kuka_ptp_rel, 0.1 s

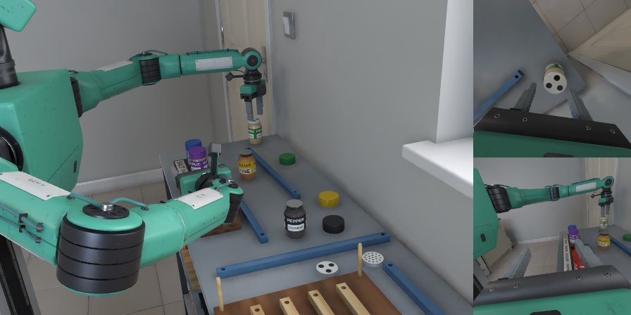R joints 88 41 -108 110 10 44 -115, 444 20 201, -37 93 -1, 93 37 -1, 84. L joints 88 67 -89 61 89 -89 -38, 614 670 116, 0 0 -100, 54 84 0, 60. Torso joints 538. Base. Camera 585 -1003 639, -3 92 -38, 100 0 -9

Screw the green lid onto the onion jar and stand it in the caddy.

R: PTP_REL {A1 0.00, A2 -0.04, A3 0.00, A4 -0.06, A5 0.01, A6 0.02, A7 0.02}
L: PTP_REL {A1 -0.13, A2 -1.40, A3 0.62, A4 0.97, A5 -0.24, A6 -0.41, A7 10.81}
L: GRIP(69.9)
